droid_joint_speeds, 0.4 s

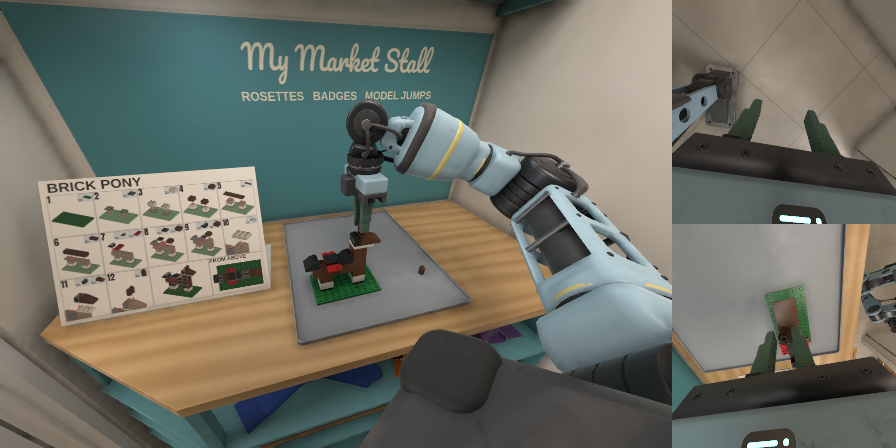R joints 138 70 -86 104 -79 109 -25, 457 -406 1029, -1 0 -100, -88 47 1, 22. L joints 22 15 -68 26 -134 21 -156, -33 293 260, -32 0 -95, 1 100 0, 60. Torso joints 361. Base. Head -45 31. Camera 194 -64 1286, 61 -61 -52, -71 -71 0

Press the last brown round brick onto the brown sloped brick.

[0.05, 0.26, 0.07, 0.07, 0.00, 0.13, 0.66, 0.73, 0.00, 0.00, 0.00, 0.00, -0.01, 0.00, 0.01, 0.45, 0.000, 0.000, 0.000, 0.000, 0.00, 0.00]
